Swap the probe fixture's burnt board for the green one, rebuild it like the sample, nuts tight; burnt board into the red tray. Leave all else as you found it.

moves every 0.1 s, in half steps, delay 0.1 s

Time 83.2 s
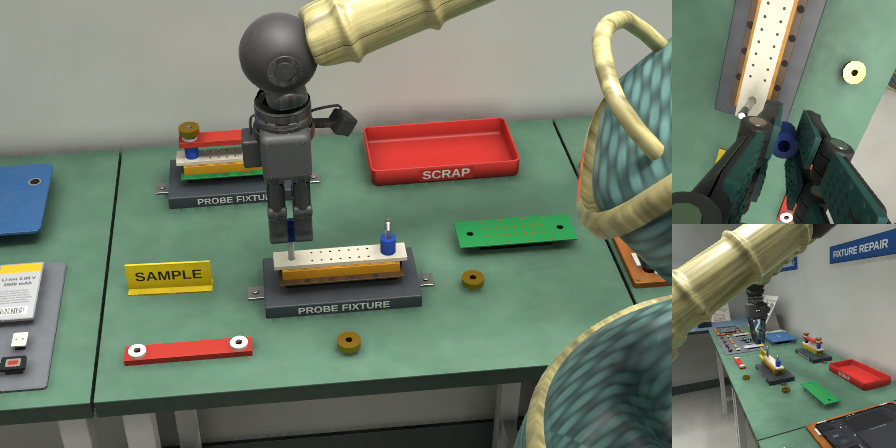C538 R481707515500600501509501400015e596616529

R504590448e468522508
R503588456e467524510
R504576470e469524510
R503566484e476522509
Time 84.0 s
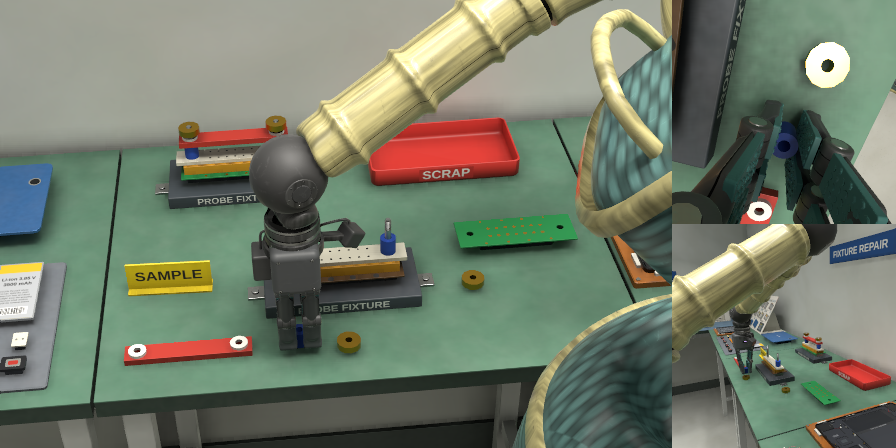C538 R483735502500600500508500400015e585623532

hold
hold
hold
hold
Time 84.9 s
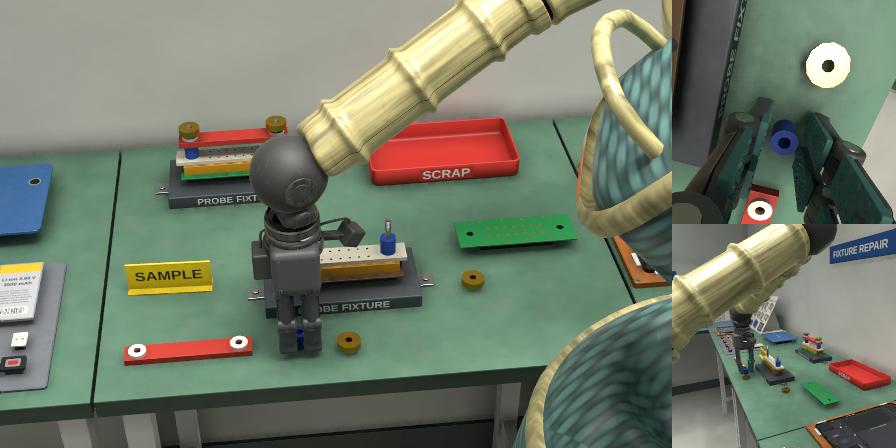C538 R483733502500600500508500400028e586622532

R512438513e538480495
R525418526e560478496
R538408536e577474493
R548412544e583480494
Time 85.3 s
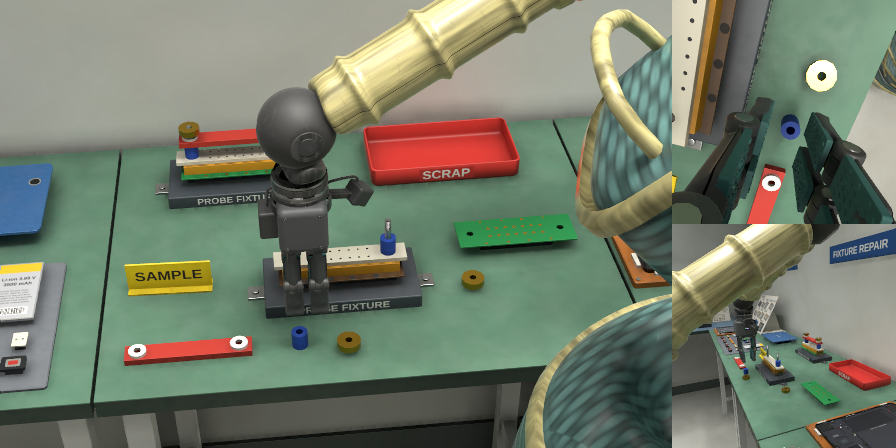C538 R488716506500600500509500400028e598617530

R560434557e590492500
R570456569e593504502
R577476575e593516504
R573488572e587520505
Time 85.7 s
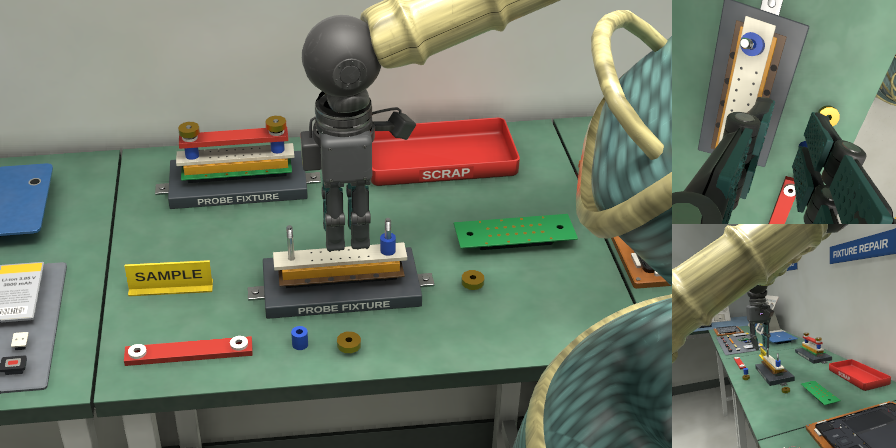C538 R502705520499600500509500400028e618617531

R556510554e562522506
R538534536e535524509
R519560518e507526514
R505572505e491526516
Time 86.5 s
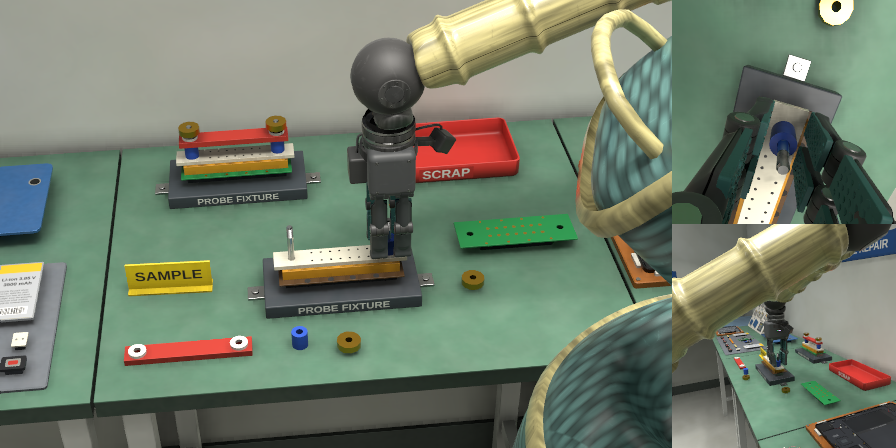C538 R511721529500600500508500400028e625626535

hold
R500500500500500500483
R498500500
hold
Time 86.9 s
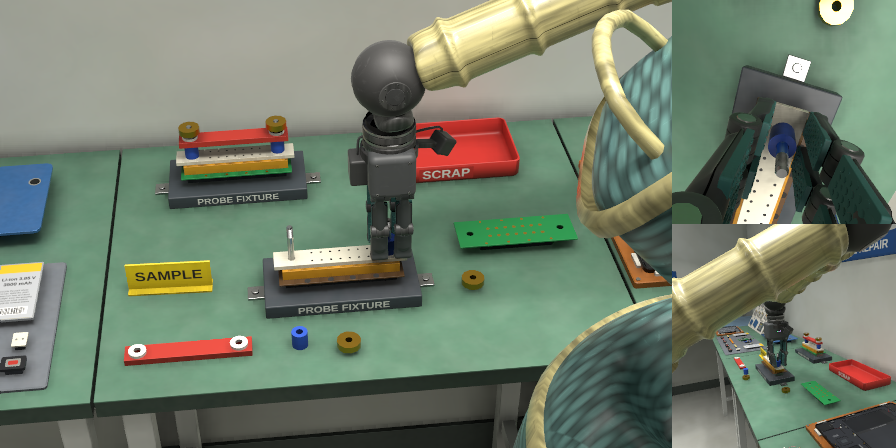C538 R511722529500600500508500400015e625626535

R500500498
hold
R502500498500500500495
R500500498500500500504
hold
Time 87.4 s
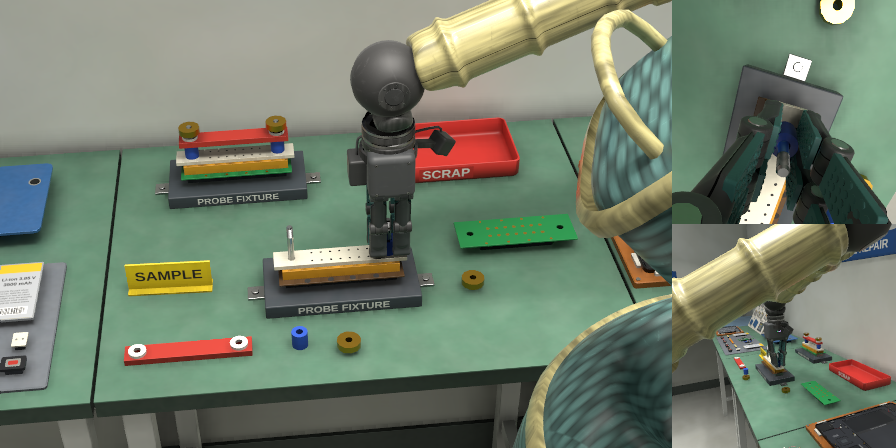C538 R511722529500600500509500400015e625626535

hold
R500492498
R500482498
R500466498
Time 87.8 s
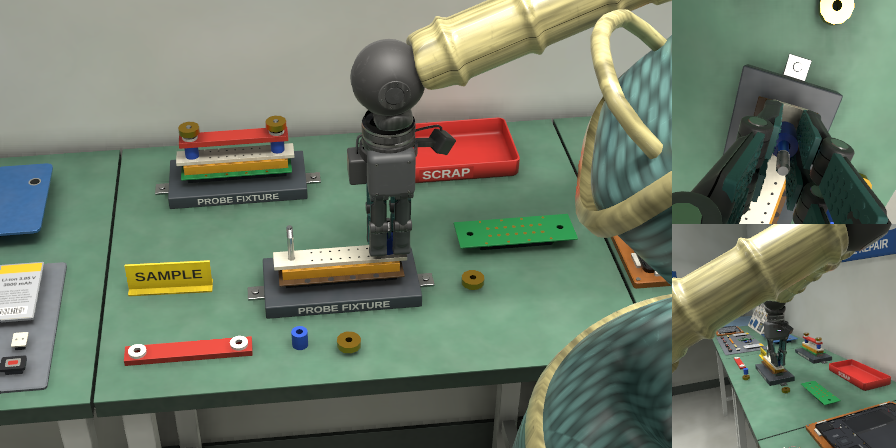C538 R511720529500600500508500400015e625625534

R500452498
R500444500e512484490
R501442496e512486490
R501452484e509482487
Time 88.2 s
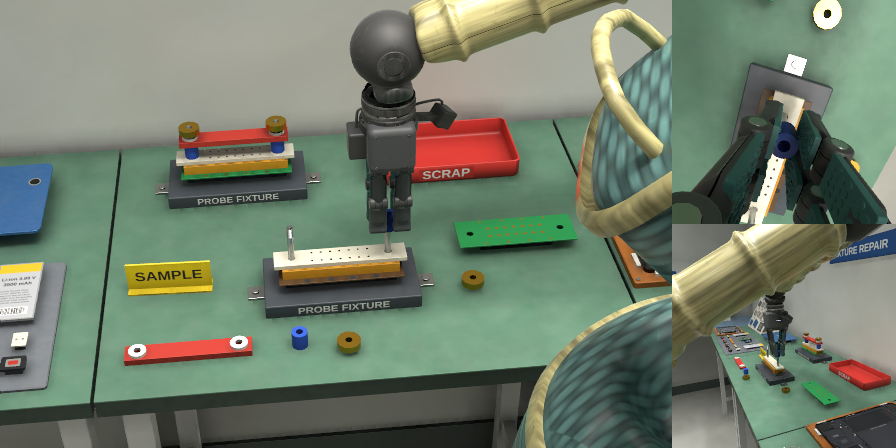C538 R511710529500600500509500400015e627622533

R500466467e502482488
R501492443e496484491
R503520425e489490496
R503554425e479500502
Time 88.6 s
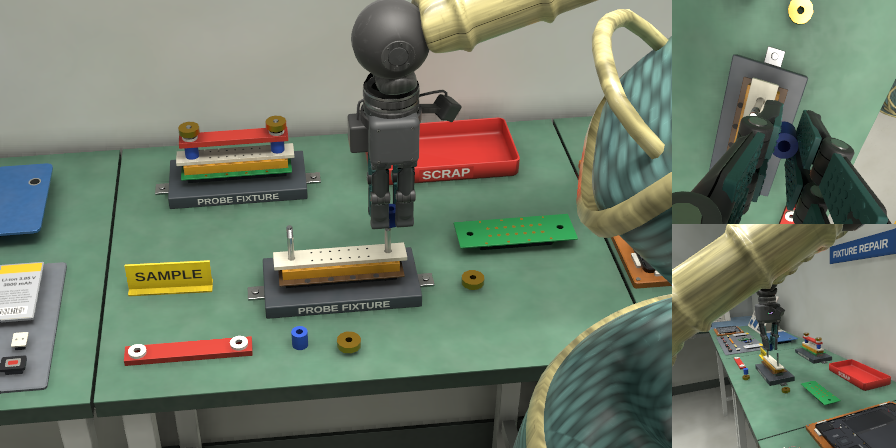C538 R512707518500600501509501400015e627618530

R502574439e471510511
R502588449e466518516
R503588456e464520517
R504580468e468522516
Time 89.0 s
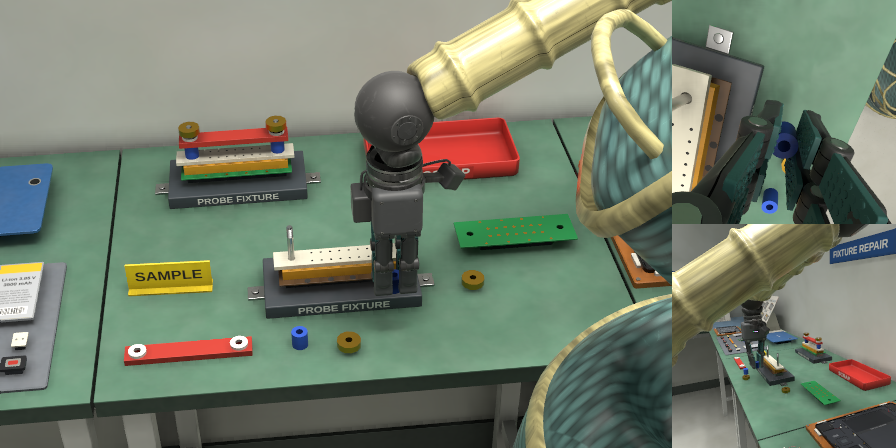C538 R512725506500600500508500400015e620621533

R501564484e475520513
R501544494e484518511
R500524498
R500512498
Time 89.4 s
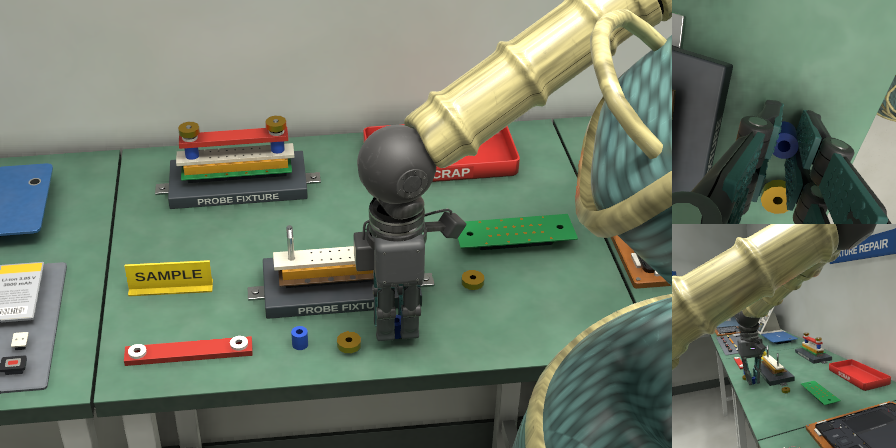C538 R513735504500600500508500400015e616624535

R500506500500500500513
hold
hold
hold
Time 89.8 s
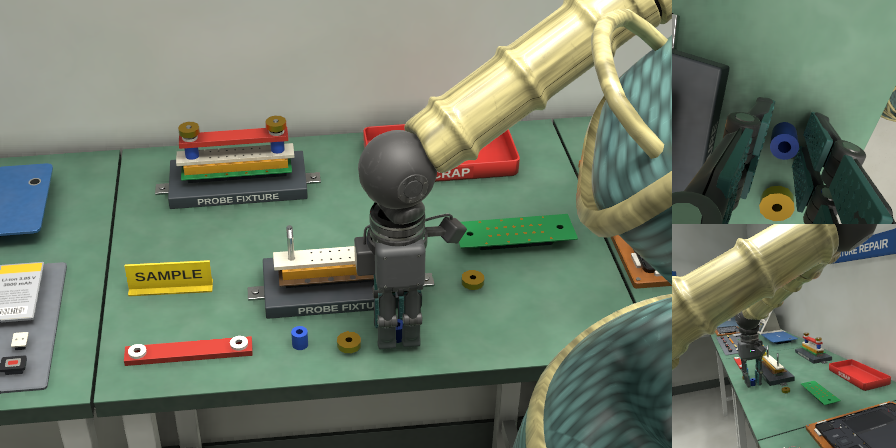C538 R513736504500600500508500400028e615625535

R498498500
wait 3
R500494498
R500486498
R500474500
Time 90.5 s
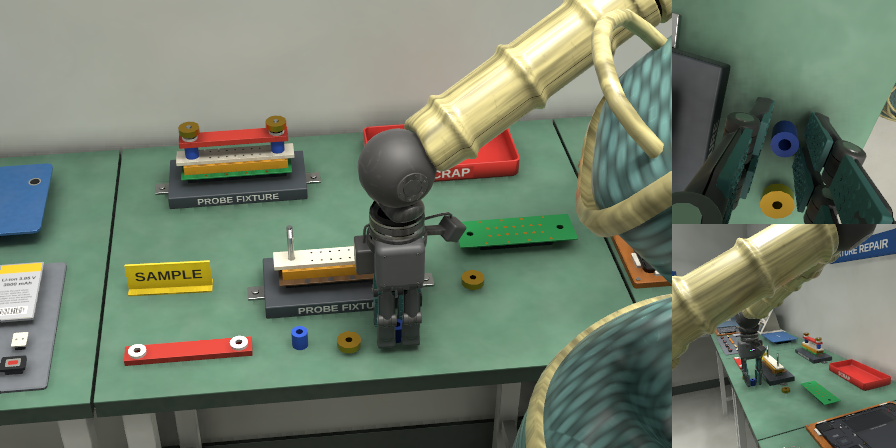C538 R513734504500600500508500400028e616624535

R498460502500500500505
R495434507e523480486
R491410515500500500508e530476484
R487402524e526474481
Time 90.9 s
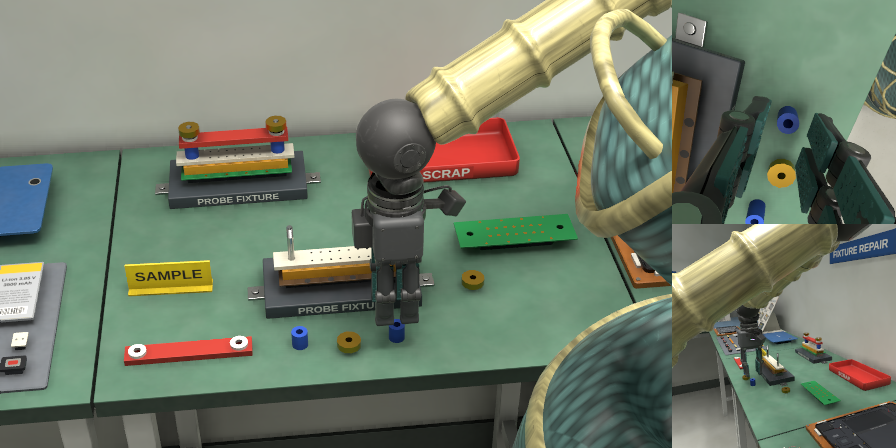C538 R512721506500600500508500400038e620619532

R481408535500500498505e516476483
R468434559e497490493
R458462579500500500504e479502504
R455488581e469510510
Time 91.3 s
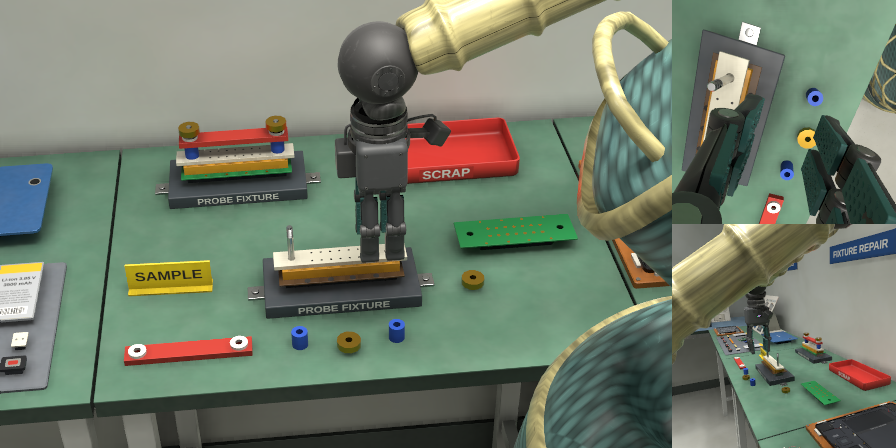C538 R506706517500600500508500400048e621617530

R459502571e467514512
R475536544e473522515
R490568520e478528518
R497586505e480530518
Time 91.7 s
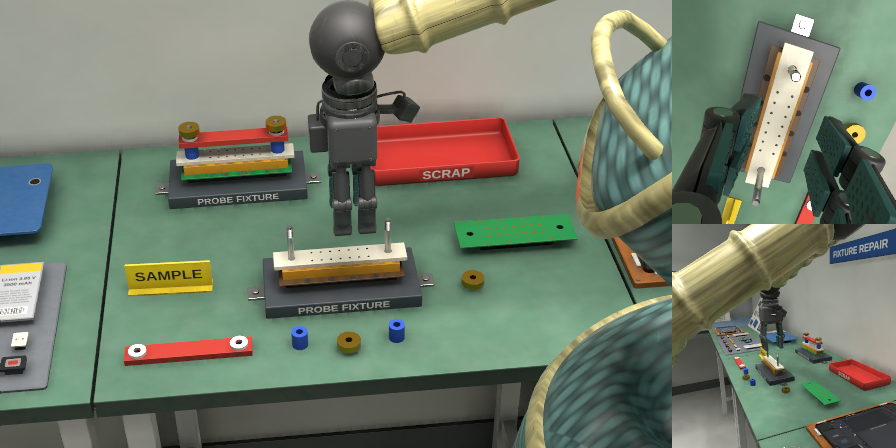C538 R500712528500600499509499400047e615621533

R500584500502500500503e480530516
R501562496e485520511
R500536498e492514509
R500516498
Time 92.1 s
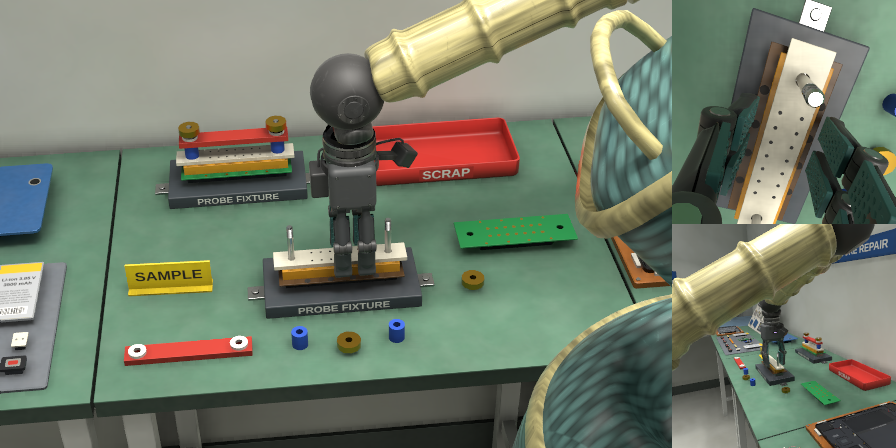C538 R500726528500600500509500400051e612625536

hold
hold
R500498500500500500480
hold
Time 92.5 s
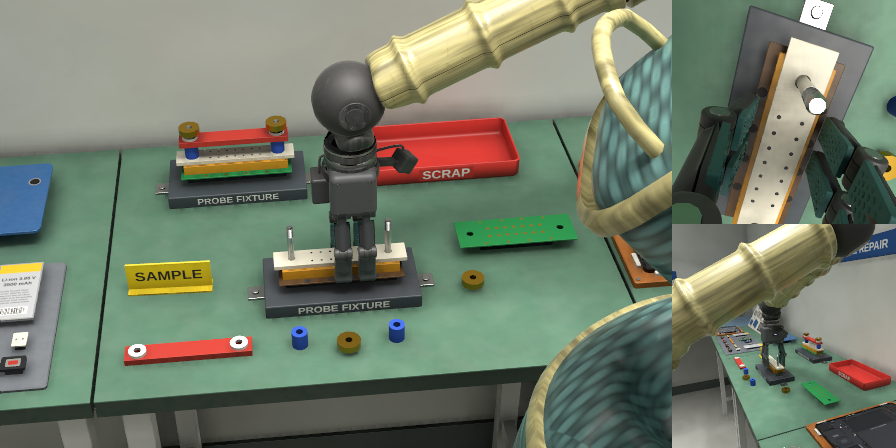C538 R500727528500600500508500400046e611627536

hold
hold
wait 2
R498488500500500500490
R498472500
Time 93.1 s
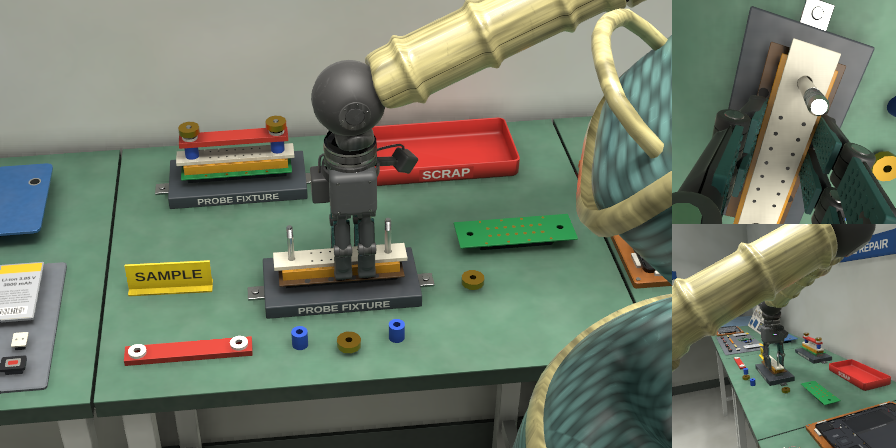C538 R500727528500600500509500400037e612626536

R500450498
R500434498e515478487
R500426500e517478487
R502428498e515478485
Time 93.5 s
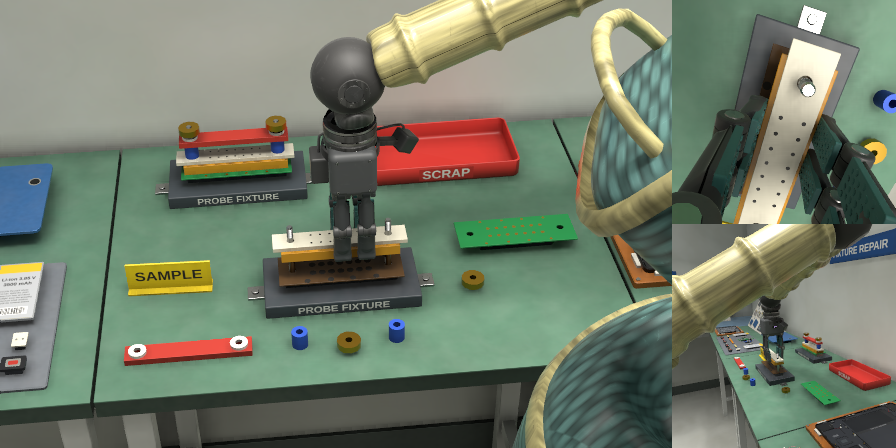C538 R500716528500600500508500400037e615622534

R514440493e526480485
R534456484e539486487
R560480475e561494490
R582498467e580504489
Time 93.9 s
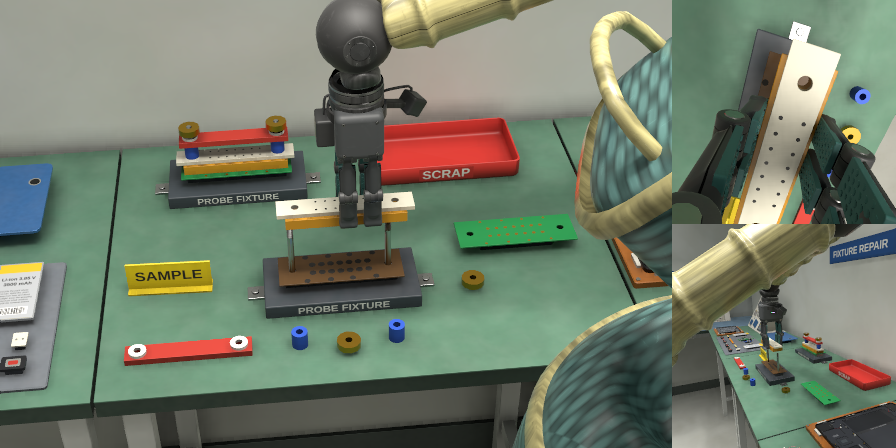C538 R505704526500600500508500400037e624618531

R593508462e590512489
R596512460e592516488
R591524461e586522489
R587540462e579530491
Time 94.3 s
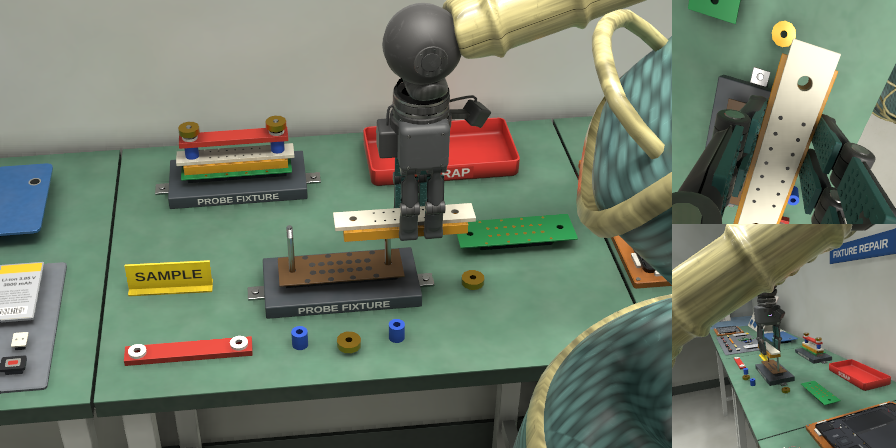C538 R525707518499600501509501400037e644622528

R580556465e568538495
R574566468e564544498
R571568469e560546498
R567568471e556546497
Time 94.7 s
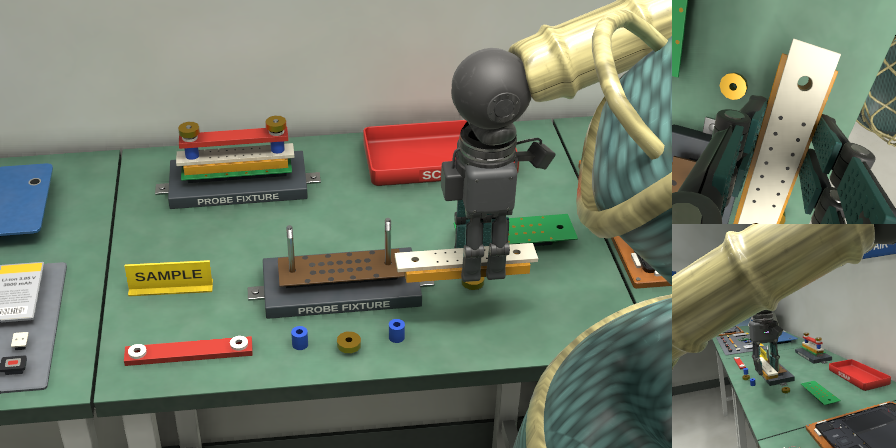C538 R542719511500600500509500400037e658631527

R549566479e536538501
R527560489e513530509
R509546494e498520510
R501526496
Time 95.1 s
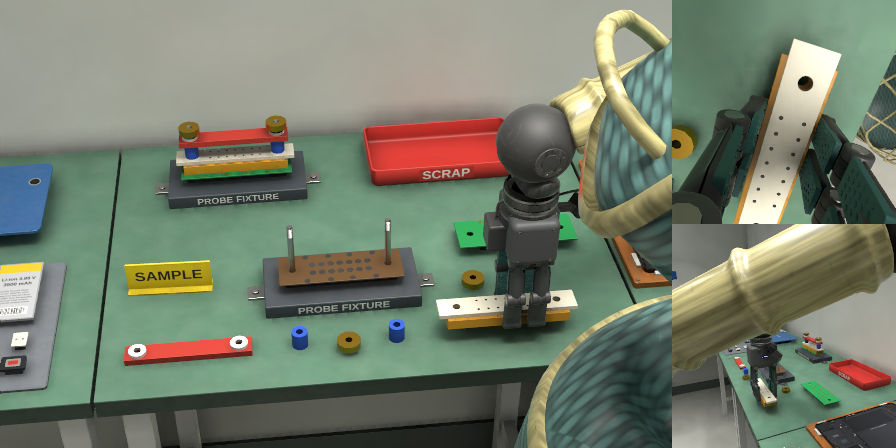C538 R551734507500600500509500400037e663638528

R500512498
R500504500500500500511
hold
R498498500
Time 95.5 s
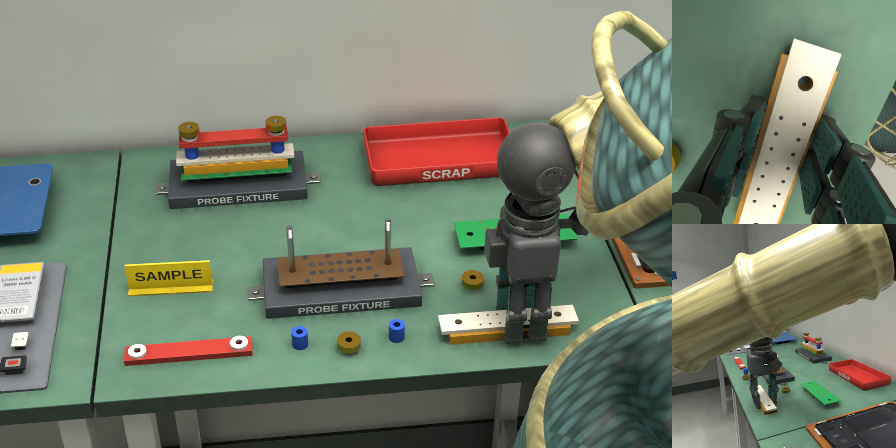C538 R551736507500600500508500400048e662639529

hold
hold
hold
R500494500
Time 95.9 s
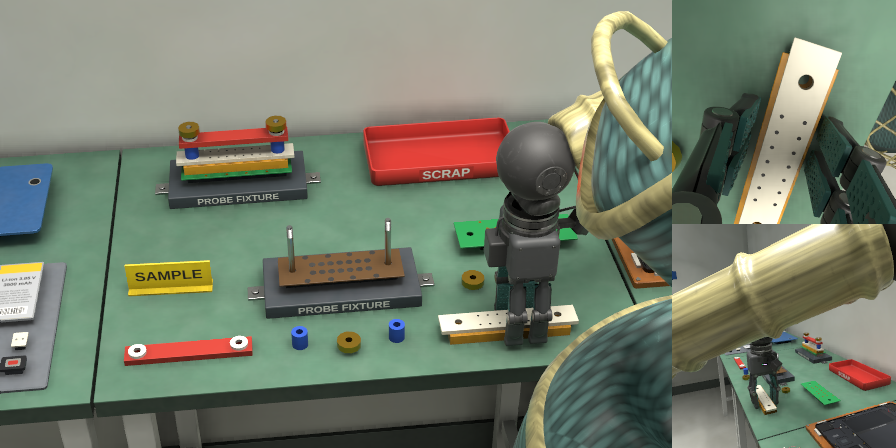C538 R551736507500600500508500400048e662638529

R500486500
R500476500
R496464501500500500503
R478446508
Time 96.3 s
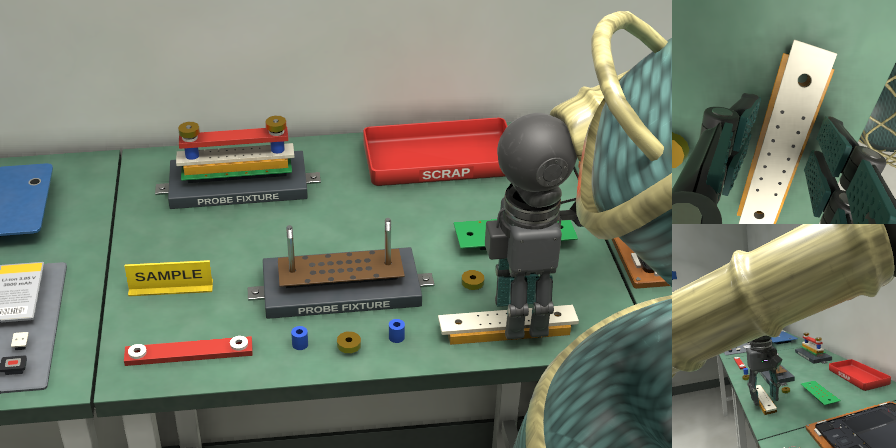C538 R551731507500600500509500400049e663636527

R458430516500500500506e472464496
R436428524e450458504
R422434531500500500503e433454507
R418438534e425454505
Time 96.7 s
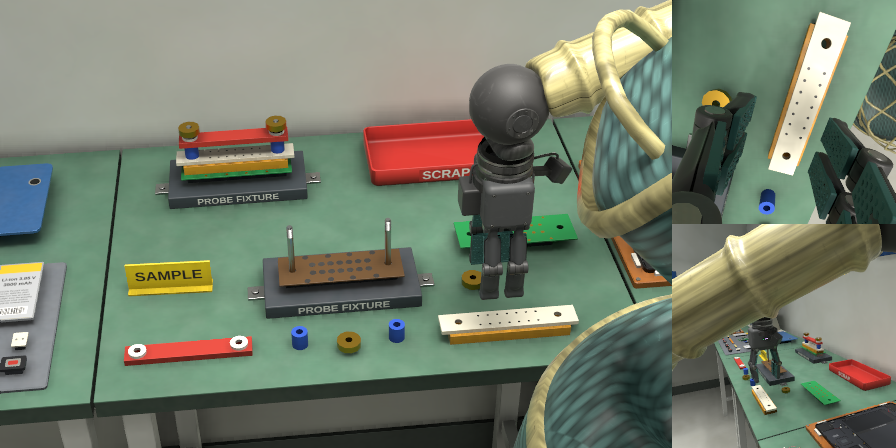C538 R539716512500600500509500400058e654627528

R414442534500500500503e424460505
R409458537e414468509
R404474540500500500503e408476512
R400484541e404482511
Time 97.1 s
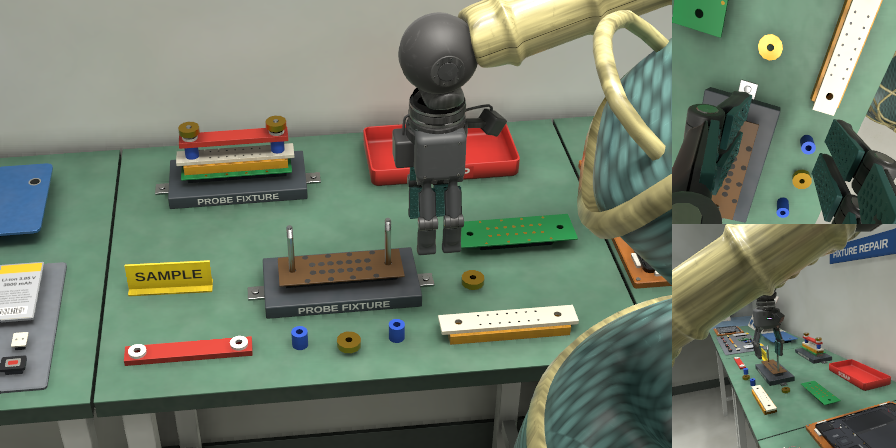C538 R519706520501600500509500400064e635620529

R402492540502500500503e406490512
R418502533e420498511
R438518526
R466552516
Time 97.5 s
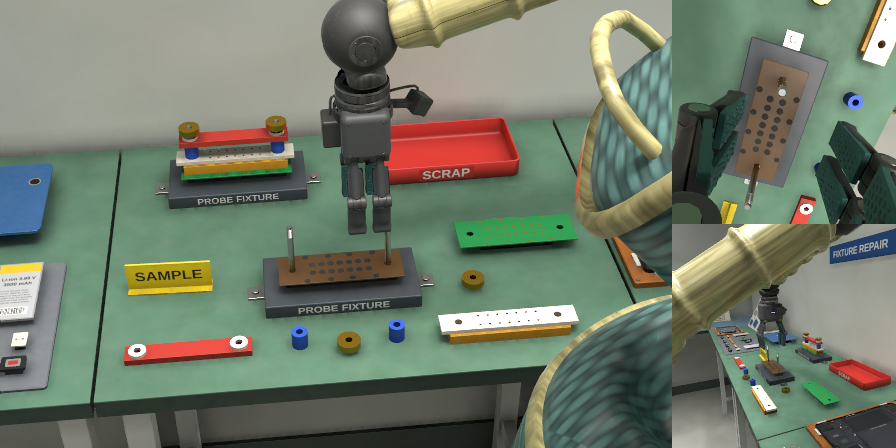C538 R501707527501600500509500400067e617619532

R487580505e476530520
R498592500e484536521
R502584498500500502500e486532518
R504560499e493522513
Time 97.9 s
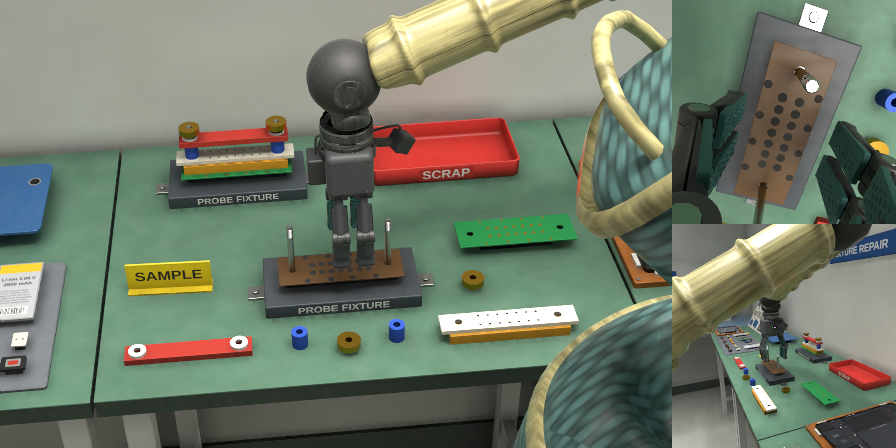C538 R499725528501600500509500400067e611625536

R502534498e496514507
R500514498
R500504500
hold
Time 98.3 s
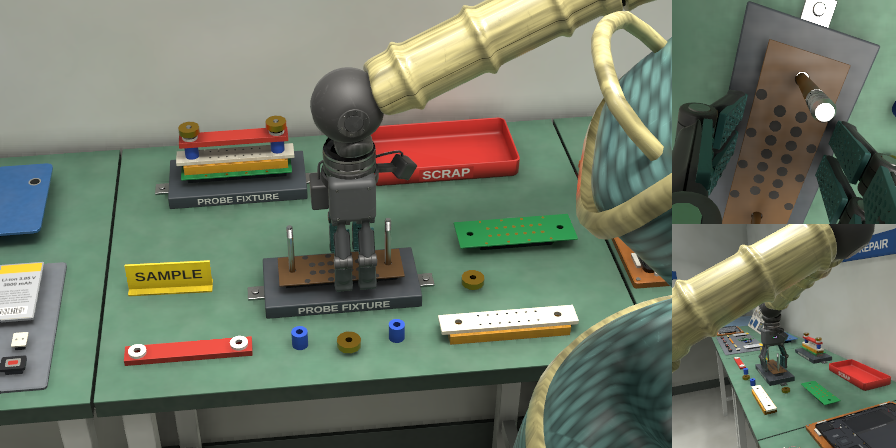C538 R499729528500600500508500400067e611627537

R500500500500500500482
hold
hold
hold
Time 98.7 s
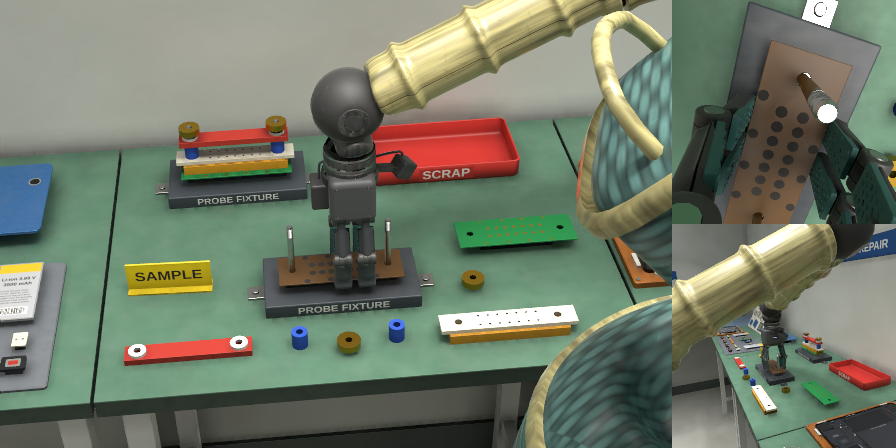C538 R500729528500600500508500400055e611627537

hold
R500500500500500500493
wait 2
R500486498500500500504
R500470498
